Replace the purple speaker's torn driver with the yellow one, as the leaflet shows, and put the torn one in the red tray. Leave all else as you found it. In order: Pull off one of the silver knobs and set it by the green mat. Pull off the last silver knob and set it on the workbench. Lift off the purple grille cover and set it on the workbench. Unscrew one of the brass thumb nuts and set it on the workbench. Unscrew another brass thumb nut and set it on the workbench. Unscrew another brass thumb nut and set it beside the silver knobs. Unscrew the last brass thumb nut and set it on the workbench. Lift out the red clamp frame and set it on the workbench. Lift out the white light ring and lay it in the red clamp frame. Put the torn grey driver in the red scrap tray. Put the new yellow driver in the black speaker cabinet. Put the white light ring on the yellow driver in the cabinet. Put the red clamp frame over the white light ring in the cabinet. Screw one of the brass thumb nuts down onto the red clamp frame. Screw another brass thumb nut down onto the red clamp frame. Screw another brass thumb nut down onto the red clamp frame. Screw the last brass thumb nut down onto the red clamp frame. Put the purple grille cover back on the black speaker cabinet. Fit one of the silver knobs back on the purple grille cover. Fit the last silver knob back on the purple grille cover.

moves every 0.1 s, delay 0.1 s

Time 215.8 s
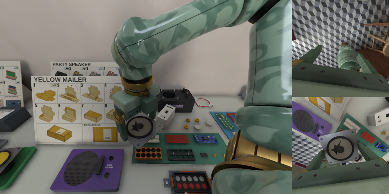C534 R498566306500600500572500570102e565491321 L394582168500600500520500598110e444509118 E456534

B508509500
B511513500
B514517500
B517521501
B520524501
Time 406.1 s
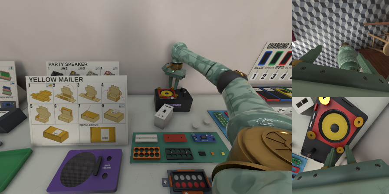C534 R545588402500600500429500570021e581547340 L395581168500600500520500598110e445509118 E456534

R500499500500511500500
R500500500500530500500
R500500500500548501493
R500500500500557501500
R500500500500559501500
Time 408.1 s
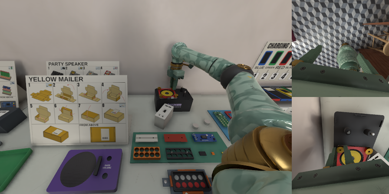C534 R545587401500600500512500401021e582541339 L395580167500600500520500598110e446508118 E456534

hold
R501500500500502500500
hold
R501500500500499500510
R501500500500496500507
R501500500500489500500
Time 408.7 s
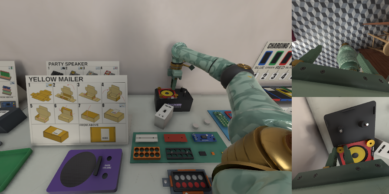C534 R545587401500600500501500400030e582541339 L395580167500600500520500598110e445508118 E456534

R500499500501471500500
R500499499501452500500e501499500
R500499499500443500500
R500499500500442500500
R500500500500442499500
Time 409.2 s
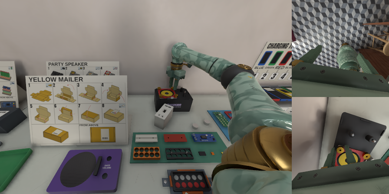C534 R545587401500600500566500425028e582542339 L395581168499600500520500598110e445509118 E456534

R500500500501441499500
R500500500501441500500
R501500499500442500500
R500499500500441499500
R500499500500441499500
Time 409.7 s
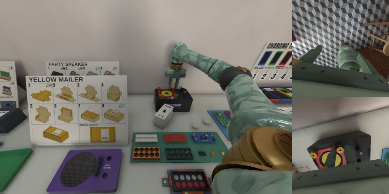C534 R545588401500600500597500522028e581544339 L395581168500600500520500598110e445508118 E456534

R500500500500441500500
R501500500500442500500
R501499500501442500500e501500500
R500499499501441500500
R500499499501441499500
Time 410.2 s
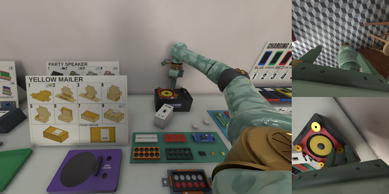C534 R545587401500600500527500596028e581545339 L395581167500600500520500598110e445508118 E456534

R500500500500442499500
R500500500500441500500
R500500500500445500500
R501499500501465500500
R500499500501487500488
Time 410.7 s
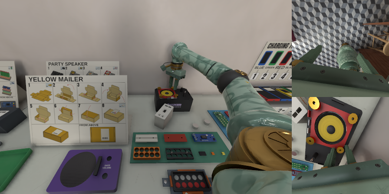C534 R545587401500600500432500574028e581547340 L395580167500600500520500598110e445508118 E456534

R501500499500502500500
R500500499500511500500
R500500499500530500500
R500500500500548500500
R500500500499557501492
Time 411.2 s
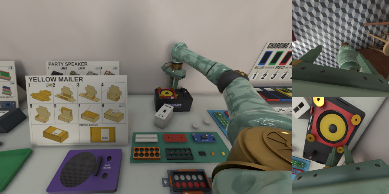C534 R545587401500600500453500588021e581546339 L395581167500600500520500598110e445508118 E456534

R500500500499559501500
R500500500500559500500e501495499
R500500500500559500500
R500500500500558501500
R500500500500559501500
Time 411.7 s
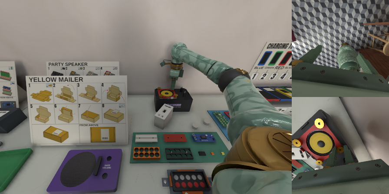C534 R545588402501600500554499584021e581545340 L395581168499600500520500598110e445509118 E456534

R500500500499559501500
R500500500499559501500
R500500500500559501500
R500500501500559501500
R500500501500559501500e500494501
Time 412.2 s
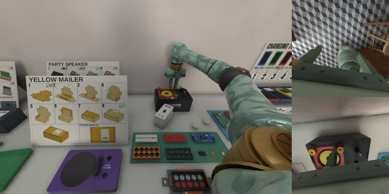C534 R545588401501600500600499493021e581543339 L395581168500600500520500598110e445509118 E456534

R500500500500559501500
R500500500500559501500
R500500500500558501500
R501500500500559500500
R501500500500555500500
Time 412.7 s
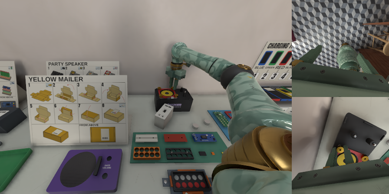C534 R545587401500600500542500409021e582541339 L395580167500600500520500598110e445508118 E456534

R501500500500535500500
R501500500500513500500
hold
hold
R500500500500496500510
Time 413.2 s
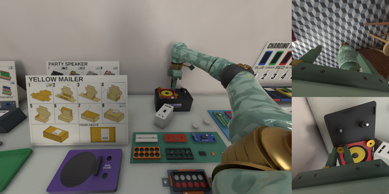C534 R545587401500600500501500400021e582541339 L395581167500600500520500598110e446508118 E456534

R500500500500489500507
R500500500500470500500
R500499500500452500500
R500499499500442500500
R500500499501440500500e501500500
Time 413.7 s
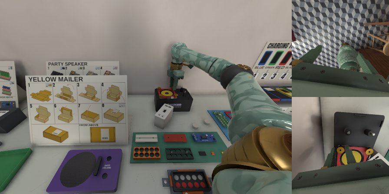C534 R545587401500600500550500413028e582542339 L395580167500600500520500598110e445508118 E456534

R501500500501440500500
R501499500500440500500
R500500500500440499500
R500500500501440499500
R500499499500440500500
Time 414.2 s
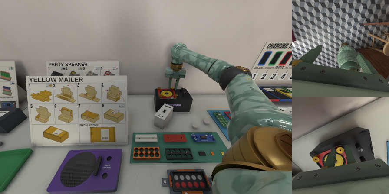C534 R545588402500600500600500505028e581543339 L395581168500600500520500598110e445509118 E456534

R500499499500440500500
R500499500500440499500
R500500500501439499500
R501500500501439500500
R501499500500444500500
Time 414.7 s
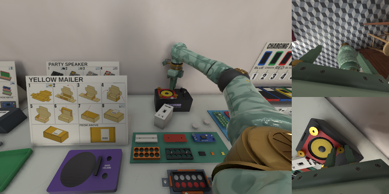C534 R545588401500600500541500591028e581546339 L395581168500600500520500598110e445509118 E456534

R500499500500464500500e500498500
hold
hold
hold
R501500499500500500472
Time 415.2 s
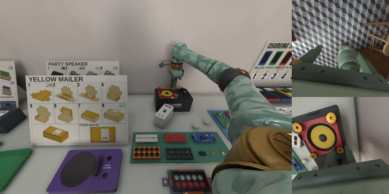C534 R545587401500600500499500600028e581545339 L395581167500600500520500598110e445508118 E456534

hold
hold
hold
R500500500500504499500
R500500500500522500500
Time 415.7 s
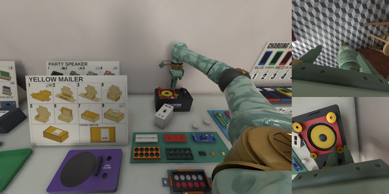C534 R545587401500600500501500600021e581545339 L395581167500600500520500598110e445508118 E456534

R500500500500542500500
R500500500500552500500
R500500500500554500500
R500500500500554501500
R500500500500555501500
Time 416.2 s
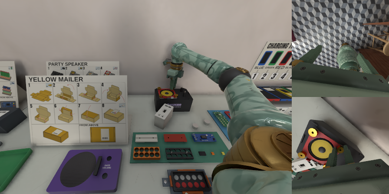C534 R545587402501600501584499554021e581544339 L395581168500600500520500598110e445508118 E456534

R500500500500554501500
R500500500499553501500
R500500500499548501500
R500500500500542501500
R500500500500539501500
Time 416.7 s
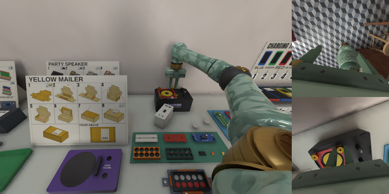C534 R545587401501600500597499478021e581543339 L395581167500600500520500598110e445508118 E456534

R500500500500538501500
R500500500500538501500
R500500500500536501500e501495500
R500500500500524500500
hold
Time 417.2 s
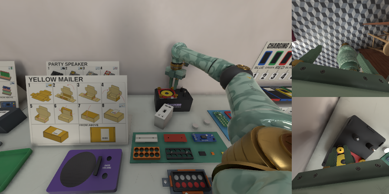C534 R545587402500600500567500426021e581541339 L395581167500600500520500598110e445508118 E456534

hold
hold
R500500500500520501500
R500500499500540501500
R500500500500548500500
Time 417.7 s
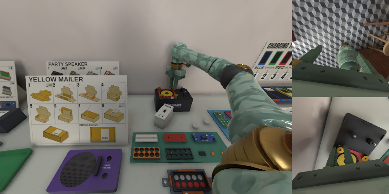C534 R545587401500600500543500410020e582541339 L395581167500600500520500598110e445508118 E456534

R500500500500546500500
R500500500500498500500
hold
hold
hold
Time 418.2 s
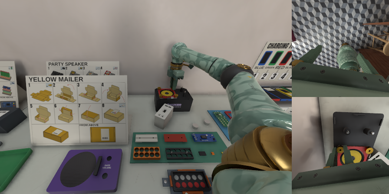C534 R545587401500600500528500404020e582541339 L395581167500600500520500598110e445508118 E456534

hold
R500499500500506500500
R500500500500512500500
R500500500501510500500
hold
hold
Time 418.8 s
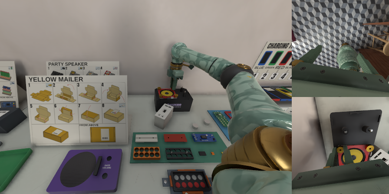C534 R545587401500600500518500402020e582541339 L395581167500600500520500598110e445508118 E456534

R500499500500502501510
R500499500500501501508
hold
R501495499
R501490499500499500500
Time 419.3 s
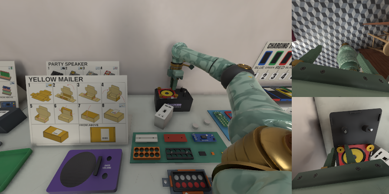C534 R545587401500600500517500401028e582541339 L395581167500600500520500598110e445508118 E456534

R499484497500493500500
R496482491500486499500
R490487476500479499500
R484495461500474500500
R481499452500471500500
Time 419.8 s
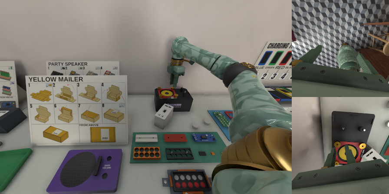C534 R542580395500600501540500408028e586540336 L395581167500600500520500598110e445508118 E456534

R480500450500470500500
R479501450499471500500
R479501449499471500500
R478501449499472500500
R477501450499473500500
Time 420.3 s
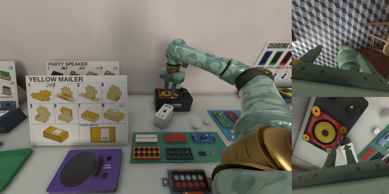C534 R531580369500600502581501441028e593542332 L395581167500600500520500598110e445508118 E456534

R475502451498474500500
R473502452499476500500
R471503452499479500500
R469503453499481500500e480491512
R468504455499483500500
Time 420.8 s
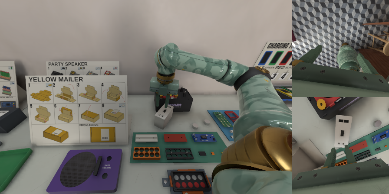C534 R517582344500600501598500480028e587540336 L395581167500600500520500598110e445508118 E456534

R466504457499486500500
R465505457499488500500
R463505459499490500500
R462506460499492500500
R461508461499494500503
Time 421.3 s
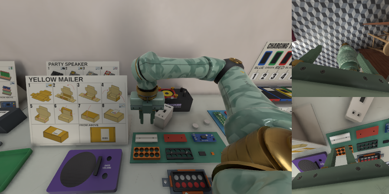C534 R499584322501600501600499503028e565535344 L395581168499600500520500598110e445508118 E456534

R461510463499495501500
R460511466499497501500
R461513469
R461515472499501501500
R461517474499503501500e451509493
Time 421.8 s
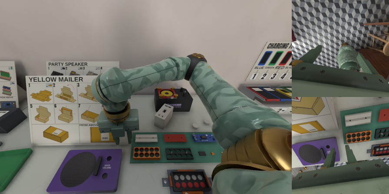C534 R479590305501600501600499509031e536534345 L395581168499600500520500598110e445508118 E456534

R462517476499504501500e453511490
R467514479500503501500e461510490
R475510484500503501500
R486506491
hold
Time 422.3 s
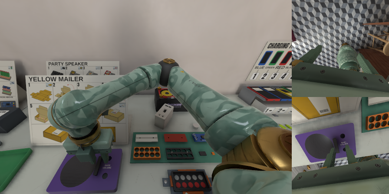C534 R463597295501600501600499504031e519538340 L395580167500600500520500598110e446508118 E456534

hold
hold
R497509501
R495518503499501501500
R496521503
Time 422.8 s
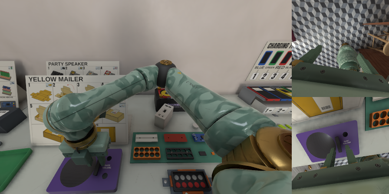C534 R461600295500600500600500503031e518541341 L395580167500600500520500598110e446508118 E456534

R499518502
R500511500
hold
R500500500
R500500500500500500469
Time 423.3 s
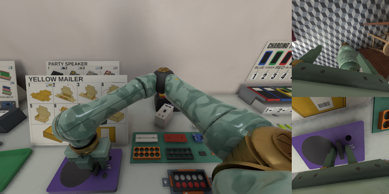C534 R461606295499600499600501503031e518545341 L395580167500600500520500598110e446508118 E456534

hold
hold
hold
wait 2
R501493500
R501486500
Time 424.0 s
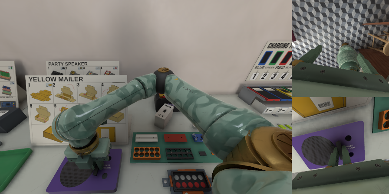C534 R461606295500600499600500503012e518544341 L395580167500600500520500598110e446508118 E456534

R502475500
R505465500500498500500e505478500
R516458501500493500500e515475503
R528457503500487500500e525475505
R538463508501482500500e536481508
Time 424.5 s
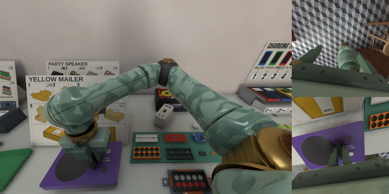C534 R465590296499600500600501510012e525533342 L395581167500600500520500598110e446508118 E456534

R544469512501479500500
R548477516500478499500
R550482519500479499500
R550486523501482499500
R549490526501485499500
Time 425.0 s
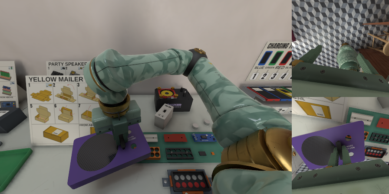C534 R489576304498600499589502545012e553530345 L395581167500600500520500598110e445508118 E456534

R547493528500489499500
R547495531500493499500
R546496533
R545497534501501499500
R544498535501506499500
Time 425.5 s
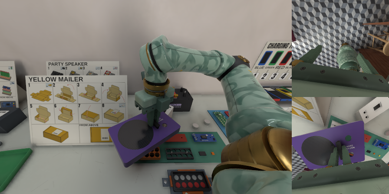C534 R513573319498600499582502557012e584537337 L395581167500600500520500598110e445508118 E456534

R543498537500509499500
R541499539500511499500
R538499542500512499500
R533499545501513499500
R529499549501514499500
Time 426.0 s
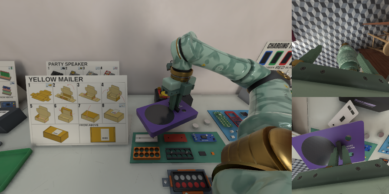C534 R533572340499600499591502542012e602543326 L395581167500600500520500598110e445508118 E456534

R524499551501514499500
R519499553500514500500
R515499554500514500500
R513499554501513499500
R513502553501512499500
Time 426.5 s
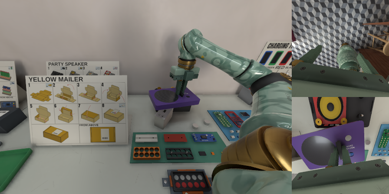C534 R544572367499600498598502518012e599543328 L395581167500600500520500598110e445508118 E456534

R512505550501511500500
R510507541502509500500
R508507530502506499500
R504505516501503499500
hold
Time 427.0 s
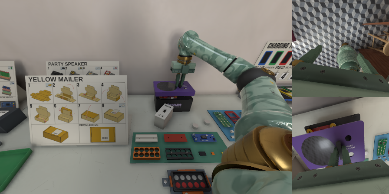C534 R549575387499600499600501502012e592542333 L395581167500600500520500598110e445508118 E456534

R500500501501501500500
R501499500
hold
R501500500
R504500504
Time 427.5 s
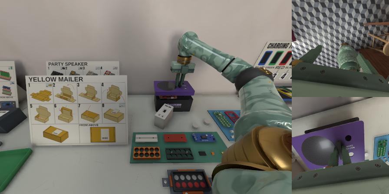C534 R549575388500600500600500501012e592542333 L395581167500600500520500598110e445508118 E456534

R507501508500499500500
R507505508
R505510506
R503513503
R501513501
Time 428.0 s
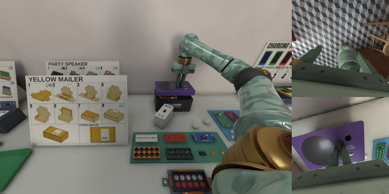C534 R552578391500600500600500502012e592543333 L395581167500600500520500598110e445508118 E456534

R500508499
hold
hold
R500499500
R500500500
R500501498
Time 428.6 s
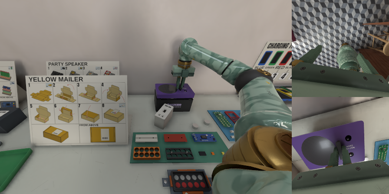C534 R552581392500600500600500502012e592543333 L395581167500600500520500598110e445508118 E456534

R500503497
R500505498
R500506499
R500506500
R500506500
